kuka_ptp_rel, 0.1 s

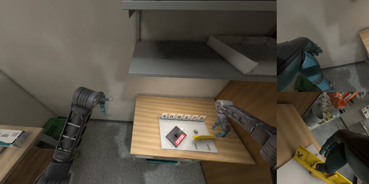R joints 48 69 -70 48 -92 104 -27, 336 -668 140, 2 22 -98, -100 2 -1, 26, tips 15 27 125, 21 67 126, 4 67 125, -12 68 122. L joints 49 9 -31 97 14 -101 32, 619 89 391, 0 0 -100, -100 0 0, 96, tips 15 12 123, 21 -106 124, 4 -106 125, -13 -107 122. Torso joints 513. Base. Camera 237 -22 859, 67 -19 -72, -28 -96 0

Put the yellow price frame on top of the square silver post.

R: PTP_REL {A1 -0.90, A2 0.37, A3 0.56, A4 -0.09, A5 2.28, A6 0.04, A7 0.56}
R: GRIP(25.8)
L: PTP_REL {A1 0.04, A2 -0.01, A3 0.00, A4 -0.06, A5 0.00, A6 0.03, A7 -0.02}
